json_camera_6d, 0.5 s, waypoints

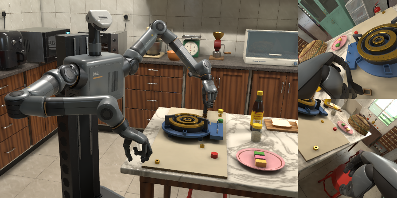R -46 220 1178, -2 96 29, 100 0 8, 30, tips 17 23 123, 26 70 125, 6 70 124, -13 40 66. L 335 27 1794, -2 95 30, -32 -29 90, 31, tips 16 -14 124, 26 -79 125, 6 -45 64, -14 -43 56. Base. Camera 681, 2 -96 -29
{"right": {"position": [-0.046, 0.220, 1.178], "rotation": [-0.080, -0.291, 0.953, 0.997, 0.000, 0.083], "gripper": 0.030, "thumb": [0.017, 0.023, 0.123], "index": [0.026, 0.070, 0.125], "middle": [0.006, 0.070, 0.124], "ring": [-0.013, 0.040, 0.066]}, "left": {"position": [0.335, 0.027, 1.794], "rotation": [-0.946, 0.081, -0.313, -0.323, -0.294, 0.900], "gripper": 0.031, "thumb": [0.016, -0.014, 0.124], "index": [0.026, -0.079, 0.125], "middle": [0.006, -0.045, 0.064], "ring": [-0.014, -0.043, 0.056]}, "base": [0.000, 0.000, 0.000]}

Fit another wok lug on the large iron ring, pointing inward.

{"right": {"position": [-0.046, 0.221, 1.178], "rotation": [-0.080, -0.292, 0.953, 0.997, 0.000, 0.083], "gripper": 0.031, "thumb": [0.016, 0.023, 0.123], "index": [0.026, 0.070, 0.125], "middle": [0.006, 0.070, 0.124], "ring": [-0.013, 0.040, 0.067]}, "left": {"position": [0.323, 0.032, 1.749], "rotation": [-0.976, -0.084, 0.200, 0.216, -0.288, 0.933], "gripper": 0.016, "thumb": [0.023, -0.049, 0.115], "index": [0.023, -0.043, 0.114], "middle": [0.006, -0.045, 0.064], "ring": [-0.014, -0.043, 0.056]}, "base": [0.000, 0.000, 0.000]}
